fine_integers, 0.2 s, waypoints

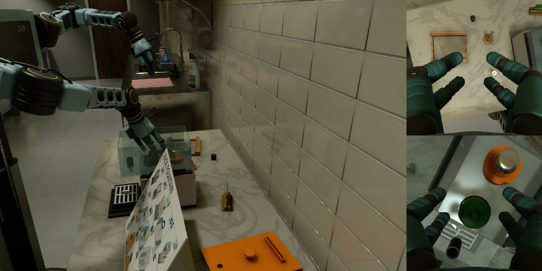R 481 113 966, 27 30 -91, 74 -67 0, 69, tips 19 -42 131, 19 43 131, -19 43 131, -19 -43 131. L 421 423 1190, 46 5 -89, 9 -100 0, 27, tips 19 22 130, 19 -21 130, -19 -21 130, -19 21 130. Base. Camera 782 -868 1423, -11 92 -38, 99 12 -1
48098,11299,96550,-26672,-11828,-5651,6864,1863,-4220,13099,1857,4264,13088,-1857,4258,13133,-1857,-4270,13115,42080,42308,119047,-30239,-1372,-7408,2737,1901,2214,13018,1857,-2143,13022,-1857,-2083,13020,-1857,2137,12987,0,0,0

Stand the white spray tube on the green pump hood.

48144,10595,101278,-26934,-11386,-5686,6853,1863,-4197,13100,1857,4273,13088,-1857,4318,13108,-1857,-4311,13105,41774,40228,113250,-30435,-575,-7162,3401,1903,2503,13123,1857,-2547,13113,-1857,-2489,13113,-1857,2486,13079,17,12,0
